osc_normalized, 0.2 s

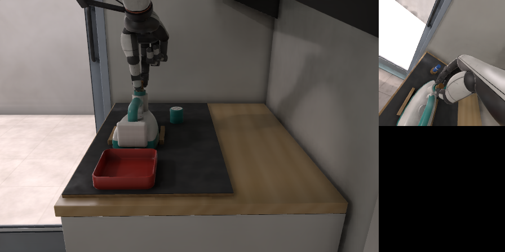R 708 -40 951, 0 0 -100, 83 56 1, 12, tips 22 48 176, 33 80 177, 9 82 177, -14 58 85, -30 58 77. Base. Camera 84 -648 1157, 76 54 -36, 58 -81 1

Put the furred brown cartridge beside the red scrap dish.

[0.000, -0.002, 0.009, 0.000, 0.000, 0.000, 1.00, 0.003, 0.020, -0.006, -0.002, -0.008, -0.005, -0.003, -0.007, -0.006, -0.006, 0.003, -0.015, -0.002, 0.004, -0.012, 0.000, 0.000, 0.000]
